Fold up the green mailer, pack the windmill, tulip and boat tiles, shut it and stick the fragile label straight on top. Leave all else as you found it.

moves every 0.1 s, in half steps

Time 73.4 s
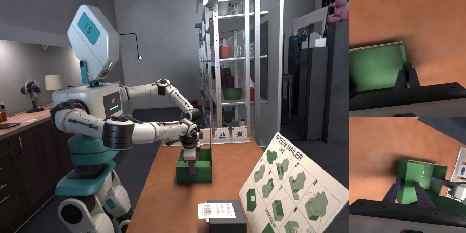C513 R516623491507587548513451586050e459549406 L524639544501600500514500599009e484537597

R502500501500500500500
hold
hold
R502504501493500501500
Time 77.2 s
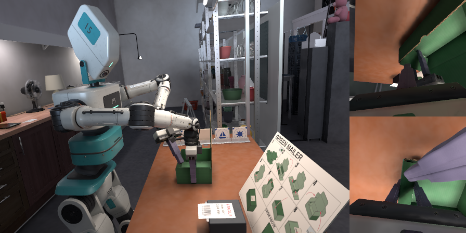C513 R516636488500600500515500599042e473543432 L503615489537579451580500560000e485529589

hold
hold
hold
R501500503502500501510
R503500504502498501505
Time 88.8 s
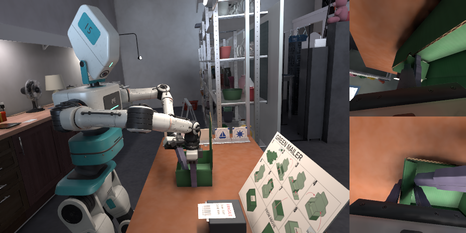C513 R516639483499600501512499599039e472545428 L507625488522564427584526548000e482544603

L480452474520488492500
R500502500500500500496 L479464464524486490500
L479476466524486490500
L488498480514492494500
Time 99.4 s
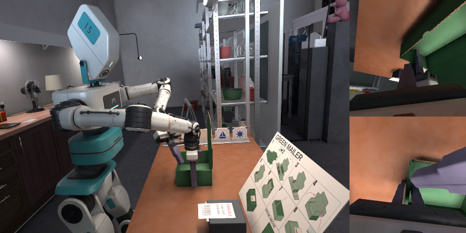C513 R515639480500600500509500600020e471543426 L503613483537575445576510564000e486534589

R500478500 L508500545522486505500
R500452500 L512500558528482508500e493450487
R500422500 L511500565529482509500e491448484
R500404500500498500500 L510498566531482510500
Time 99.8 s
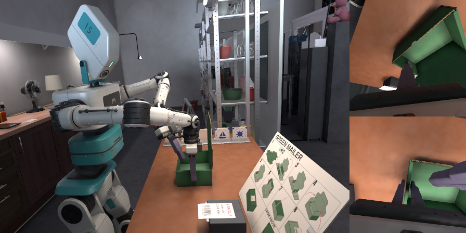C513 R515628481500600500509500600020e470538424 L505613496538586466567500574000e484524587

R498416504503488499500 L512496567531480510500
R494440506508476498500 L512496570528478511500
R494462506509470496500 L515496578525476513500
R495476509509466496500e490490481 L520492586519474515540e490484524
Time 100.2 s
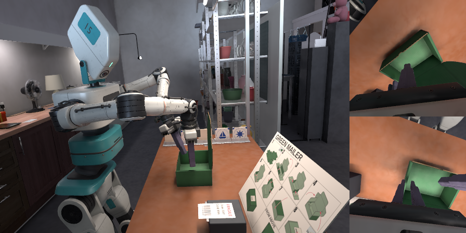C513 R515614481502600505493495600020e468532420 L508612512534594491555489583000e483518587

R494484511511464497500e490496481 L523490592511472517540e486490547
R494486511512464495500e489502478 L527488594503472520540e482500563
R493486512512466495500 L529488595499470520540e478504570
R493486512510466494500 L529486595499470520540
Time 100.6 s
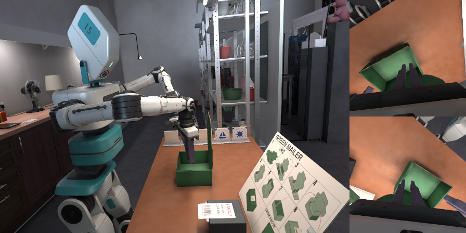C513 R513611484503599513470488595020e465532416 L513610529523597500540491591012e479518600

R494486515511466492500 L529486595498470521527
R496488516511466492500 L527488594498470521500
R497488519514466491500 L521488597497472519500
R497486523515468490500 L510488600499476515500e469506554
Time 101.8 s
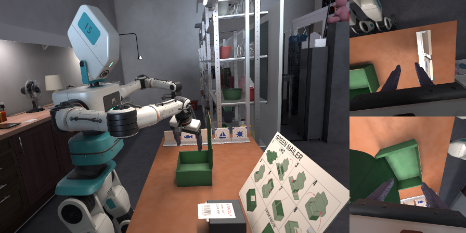C513 R514601503510587549412485545098e463542410 L504605594501600499509501600050e443531643

R505486541518472483500 L451498596
R504486543518474483500 L452498594
R505488541518474483500 L461500577
R504486539516474483500 L473500554
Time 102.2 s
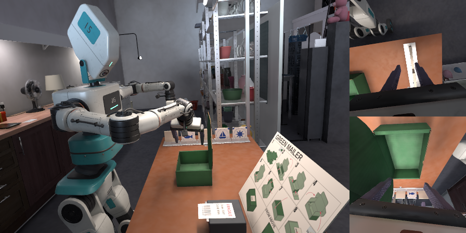C513 R515598512509578562403492524115e463547411 L493605614501600499509501600050e424541650

R504488531514478487500 L486500526
R501492523510484490500 L495500509
R502496510506492494500
L502500501502500501500
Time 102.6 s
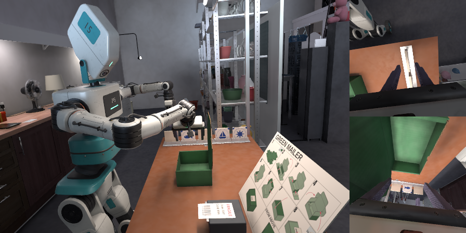C513 R516596518506571570400500508115e464551413 L490605619500600500509500600050e421543650

R499500502
hold
hold
hold
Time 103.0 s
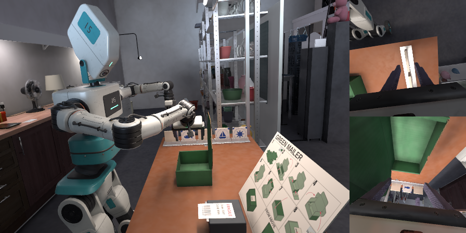C513 R516596519506571570400500508115e464551413 L490605619500600500509500600050e422543650

L498514499
L498530499
L498544499
L497554501
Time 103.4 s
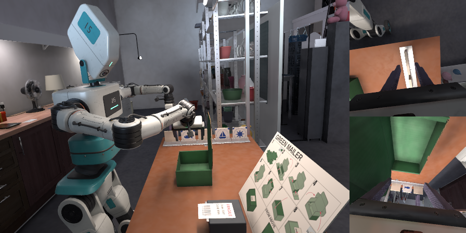C513 R515596519506571570400500508115e464551413 L490612619500600500509500600050e422543650

L497554501
L498546499500500500460
L500536500500500500460
L500526500500500500460
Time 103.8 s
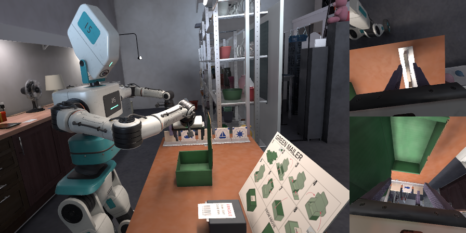C513 R516596518506571570400500508115e464551413 L490622619499600500509500600027e422544650

L500514500500500500462
hold
hold
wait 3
L502496501
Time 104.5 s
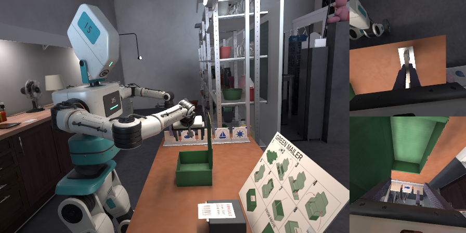C513 R515596518506571570400500508115e464551413 L490622619499600500509500600011e422544650

L502490501
L500486500
L500484500
L500480500
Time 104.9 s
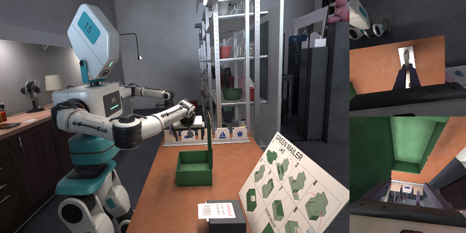C513 R516596518506571570400500508115e464551413 L490621619499600500509500600011e422544650

L500468500
L500438500
L503414495498500499500
R498500499 L513410475496500500500
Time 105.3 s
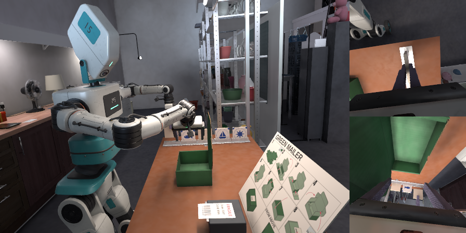C513 R516596519506571570400500508115e464551413 L490611619500600500509500600011e421543650

L526424451493500501500
L540456426487500502500
L550486411483500502500
L554500404481500501500
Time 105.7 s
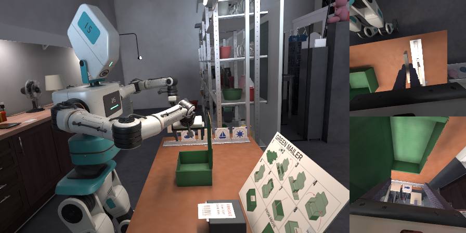C513 R515596518506571570400500508115e464551413 L498598604498600491509509599011e434536647

L555504402482500500500
L553504401482500500500
L553502401481500501500
L551502400479500500500
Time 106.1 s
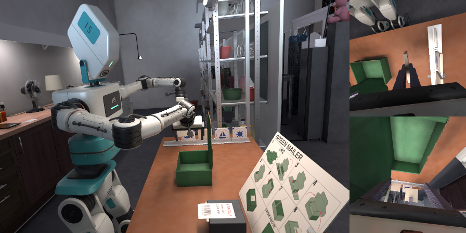C513 R515596518506571570400500508115e464551413 L510598583497597478509522597011e449531640

L547504398478500499500
L538504395475500500500e549500463
L526502392470498500500e539504469
L512502388468498501500e531514476
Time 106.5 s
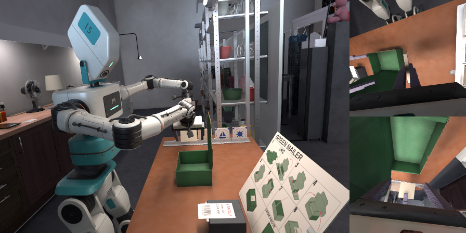C513 R515596518506571570400500508115e464551413 L518599559496592460508540591011e460532632

L502502390465500502500e522524484
L496502393462500503500e518528487
L493500399462500503500e515530490
L493500419470500502500
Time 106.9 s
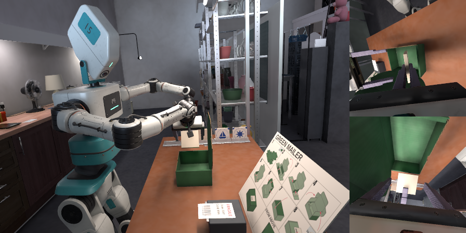C513 R515596518506571570400500508115e464551413 L517600536494578437507563577011e465537628

L494500443478500502500
L498500470488498501500
hold
L499498502498500499500
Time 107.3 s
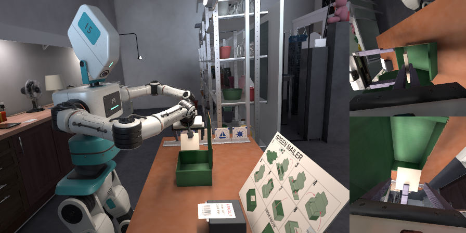C513 R515596518506571570400500508115e464551413 L517600528494571430506570571011e467540626

L499498502
R501502503
R501510512
R500518521
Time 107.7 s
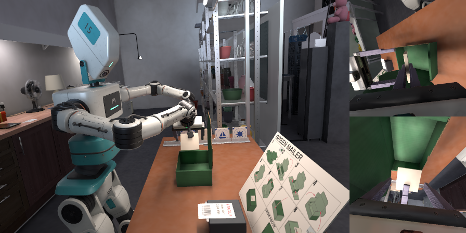C513 R515597519506571570400500508115e465552413 L516600528494571430506570571011e467540627

R498526529502500501500e510508519
R501528532503500499473
R500522525
R501514514
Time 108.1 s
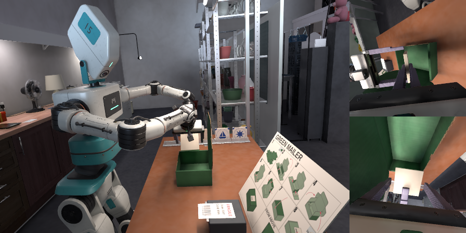C513 R515602526506570571400500508115e467554418 L517600528494571430506570571011e467540627

hold
R499502502
hold
L500498500500500500539
hold
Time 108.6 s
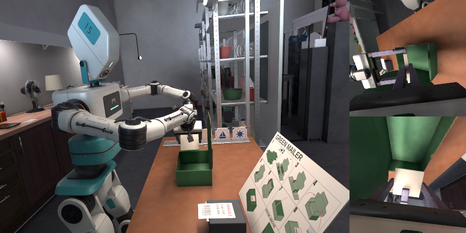C513 R516603526506570571400500508094e467554418 L516600528494571430506570571011e467540627

R500500500500500500490
L500500500
R502496501500500500500
hold
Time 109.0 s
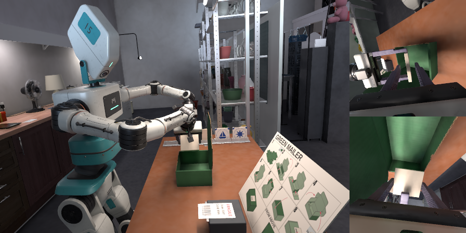C513 R516604526506570571400500508094e467554418 L517600528494571430506570571050e467540627

R500498500
hold
L499498502
L500486516
L504470534
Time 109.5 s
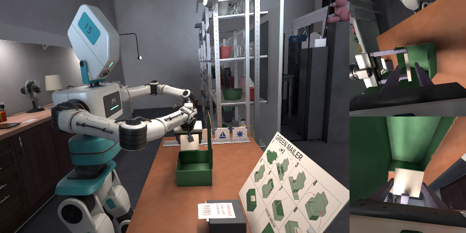C513 R516604526506570571400500508094e467554418 L517599529494571430506570571050e466540627

L511462560504500500500
R501500498498500499500 L519466583513500500500e480474516
R502506492493500501500 L530484597522500498500
R500512487483500502500 L536502603529500497500
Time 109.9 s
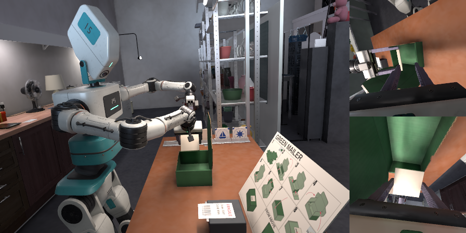C513 R516604526506572569400500508094e467554419 L521592546495577437507564577050e462536631

R502524479474500502500 L539512605530500498500
R503530472467500503500 L539514605533500497500e507482490
R504534468462500503500 L539514605533500497500e509476487
R504534468462500503500 L541510606531500496500
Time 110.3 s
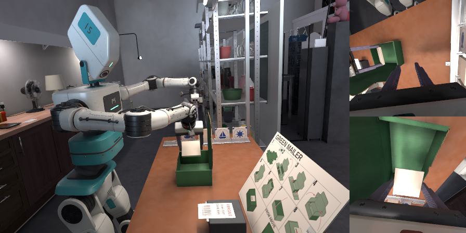C513 R517612519504588547400500508094e471547425 L531595572497591459508541591050e463532629

R503538470462502503500 L540510608533500497500
R503544472462502503500e517478552 L538512607533500497500
R502556474464500504500e516488559 L539510605531500496500
R502566476464500504500e513502564 L540510608531500496500
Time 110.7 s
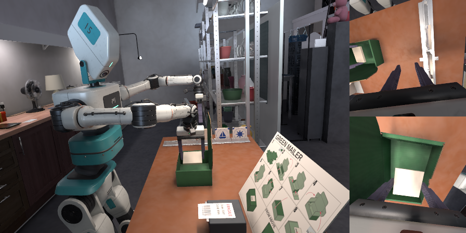C513 R517621514502597524400500509094e474543436 L538597593498598478508522597050e466530626

R499574477461500504500e511512574 L541512606533500497500
R500572479464500504500 L538518599531500496500
R499554488479500500500 L525530568522500498500
R500534496 L512540533510500498500
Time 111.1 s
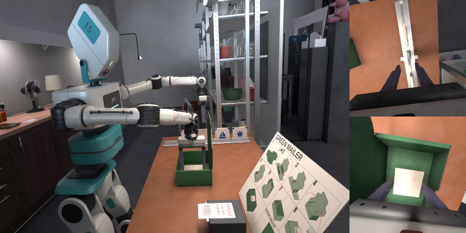C513 R517637510500600500400500509094e476547451 L545602614499600499508501600050e471530621

R500518500 L505526507505500498500
R500510500500500500500 L502508501
R500504500
hold
hold
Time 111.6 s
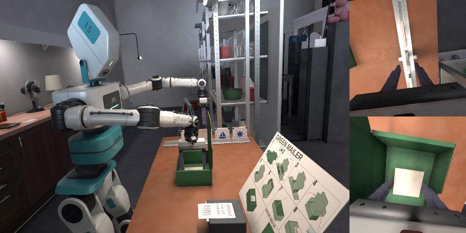C513 R517639510500600500400500509094e476549451 L546605614500600501508499600050e471532620

hold
hold
hold
R499498502
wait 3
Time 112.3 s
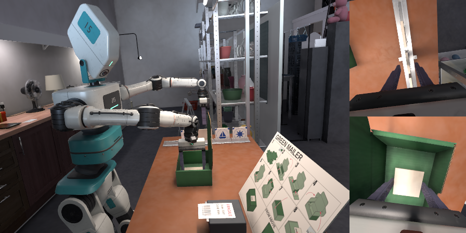C513 R517639510500600500400500509094e476549451 L546605614500600501508499600050e471532620

R500498500500500500512 L503514499
L504530500
L506546501
R500496500 L506554501
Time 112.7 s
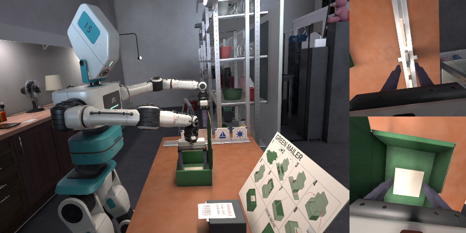C513 R517639510500600500400500509106e476549451 L547611614500600501508499600050e472535620

R499488497 L504554500
R499472497 L503548499500500500460
R500440500 L503536499500500500460
R499414502502500501500e500450487 L500526500501500498460e504508497
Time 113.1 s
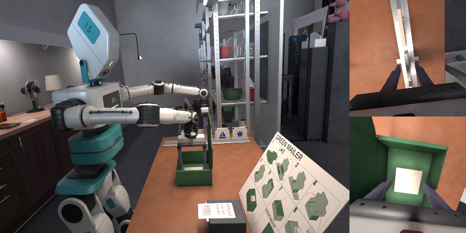C513 R517632510500600500400500509106e476545449 L547621614499600501508500600044e474540618

R500404504512498499500e496448464 L500512500499500497460e499498502
R498410508523498499500e492462443 L499502502498500499477
R496428512533500497500
R497448514538500497508
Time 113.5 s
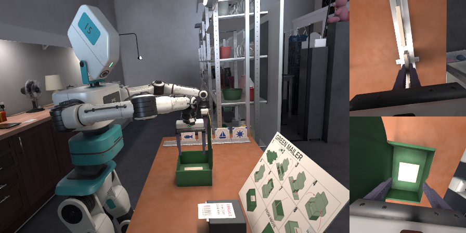C513 R517613511502599516400501508106e474537438 L547623614500600500508500600011e474540618

R496460516539500498500
R498464517539500498500
R498466517540500497500 L500492500
R497466514540500497500 L500488500
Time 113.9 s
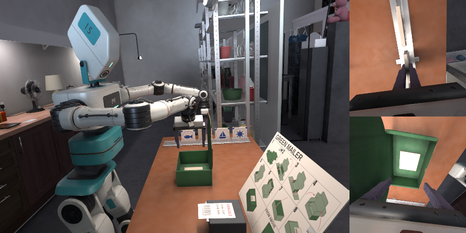C513 R516604515504590544400500508114e470542424 L547622615500600500508500600011e474540618

R495466513538500497500e475530448 L500486500
R497468514538500497500e476528456 L500484500
R498472512530500498500e479530466 L500478500
R498480508523500499500e486524479 L500470500
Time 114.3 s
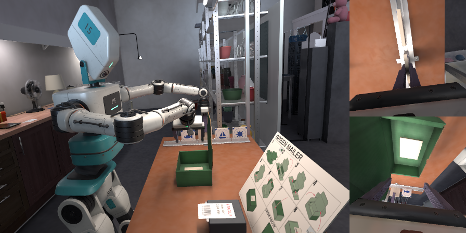C513 R515597518506575566400500508114e465548414 L547619615500600500508500600011e473538619

R498490504e492512489 L500444500
L497420496
R500498500 L489410478497500501500
L475422457493500501500
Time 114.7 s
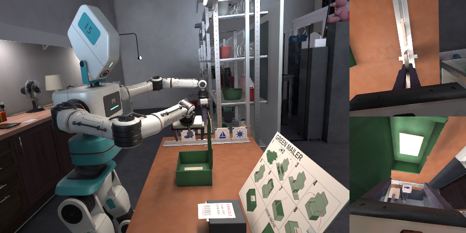C513 R515596518506571570400500508114e464550412 L547606614500600500508500600011e472531620

L462452435486502501500
L452484416483500502500
L447500408480500503500e473498529
L448502406480500503500e476498524
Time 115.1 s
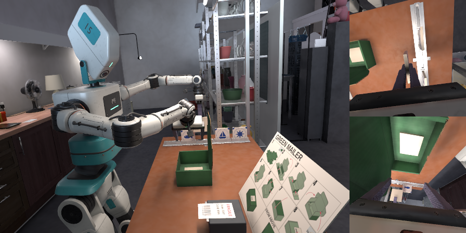C513 R515596518506571570400500508114e464550413 L537598596500599488508512599011e465529626

L446502405480500503500e480504521
L447504404478500502500e487506516
L452504404478500504500
L455502401476500503500
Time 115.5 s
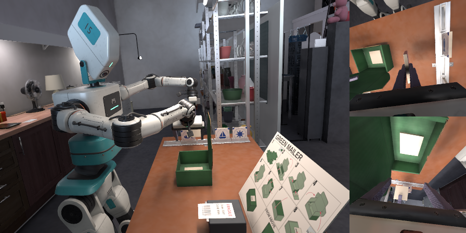C513 R515596518506571570400500508114e464550413 L526599575498596473508527596011e462530630

L463502396473500504500
L470502395470500502500e505514498
L479504396467500503500e510516494
L485502397464500504500e514522491
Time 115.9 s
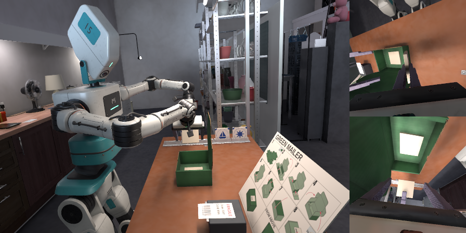C513 R515596518506571570400500508114e464550413 L519600552496588453507547588011e462533630

L489502397464500504500e518528487
L491502402465500502500e516528488
L495500420472500501500e516528486
L498500444479500500500e513522489
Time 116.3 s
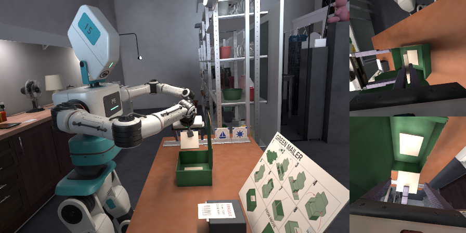C513 R515596518506571570400500508114e464550413 L517600533494576435506565575011e466539627

R500500500 L500498470488500501500
hold
hold
hold
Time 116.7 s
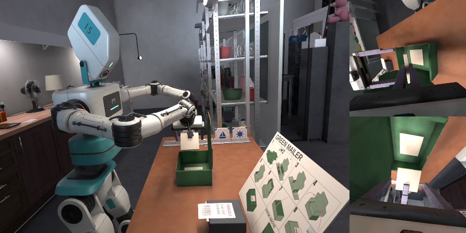C513 R515596518506571570400500508114e464550413 L516600528494571430506570571011e467540627

R499508511
R499518522
R501526532502500501500
R500528534503500499473
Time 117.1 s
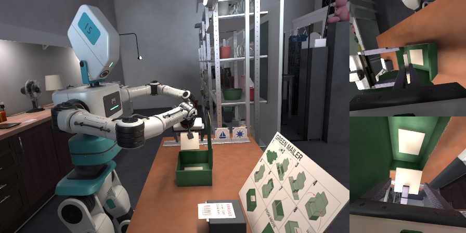C513 R515600523505571570400499508114e466552416 L517600528494571430506570571011e467540627

R500524525
R501514514500500500500
hold
hold
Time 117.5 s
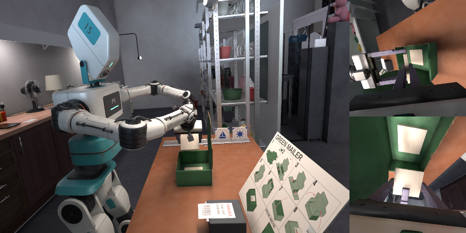C513 R516603526506571571400500508094e467554418 L516600528494571430506570571011e467540627

hold
L500500500500500500539
hold
R499500502500500500490 L500500500
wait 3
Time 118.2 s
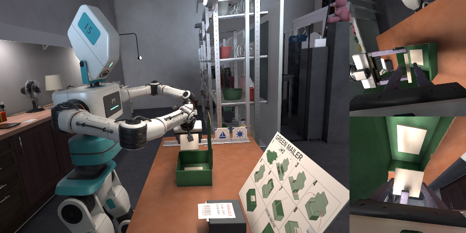C513 R515603526505571571400499508094e467554418 L517600528494571430506570571050e467540626

hold
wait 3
L499498502
L500484516
L504468534
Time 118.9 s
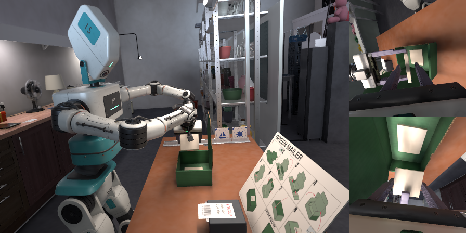C513 R516603526506571571400500508094e467554418 L516599529494571430506570571050e466540627

L517462557505498496500
R499500497 L533466574511498492500
R499506493493500501500 L550484585517496489500
R503514486483500502500 L564502589524494485500e497482501
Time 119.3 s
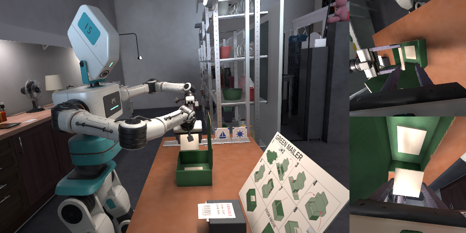C513 R515604526505572569400500508094e467553418 L523592544499576435508564576050e462537631

R505524478472500501500 L568512589525494484500e502482496
R504530471467500503500 L569512587525494484500e503484495
R503534470464500504500 L570510590526494485500
R504534468462500503500 L570510590527494483500
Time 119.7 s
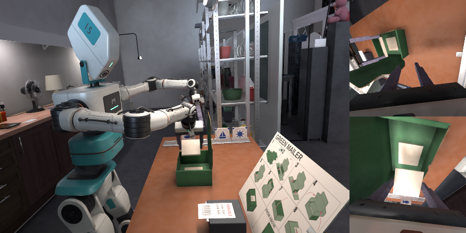C513 R516610520504586550400499508094e471547425 L539595564511586451511548587050e463534630

R504540468462500503500 L568510589527494483500
R502542471462500503500e517478552 L570510590526494482500
R502550474462500503500e515480560 L570508590526494482500
R502556476462500503500 L568508589527494483500
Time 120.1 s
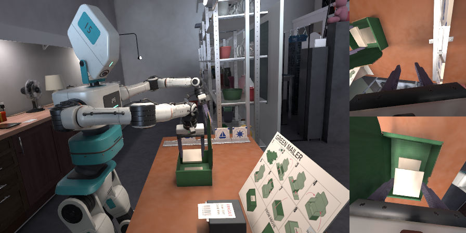C513 R517620513502597523400500508094e474542436 L554597584525592469512529595050e465533627

R501564478462500503500 L570508590527492483500
R500562479467500503500 L570508590525492484500e518496478
R499550488478500502500 L567510590525494484500
R500532496 L564514584525494484500
